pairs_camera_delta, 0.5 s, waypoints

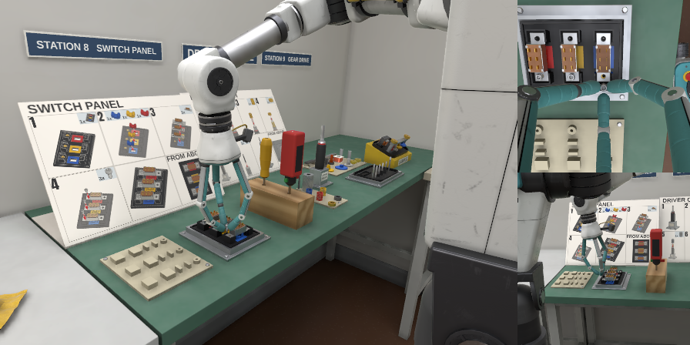R -69 107 715, 4 92 39, 32 36 -88, 7, tips 0 -11 199, 9 5 200, -7 4 199. Camera 377, 4 -95 -30

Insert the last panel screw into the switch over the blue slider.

position x=+1 y=+4 z=+4 rotation rx=+4.5 ry=+1.4 rz=-3.8 grip=-3 thumb thumb_x=+0 thumb_y=+2 thumb_z=+0 index index_x=-3 index_y=-2 index_z=-2 middle middle_x=-1 middle_y=+0 middle_z=+1
